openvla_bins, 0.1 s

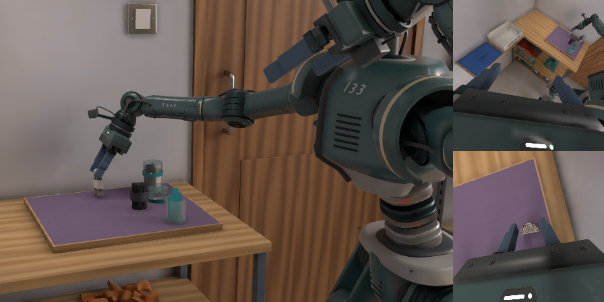R -353 54 1897, -49 87 1, -38 -23 89, 45. L 95 -107 904, -67 45 59, 59 -16 79, 110. Base. Camera 608, 3 -97 -24

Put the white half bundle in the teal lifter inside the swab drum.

128 114 124 128 128 128 98 128 128 128 128 128 128 255 128 128 128
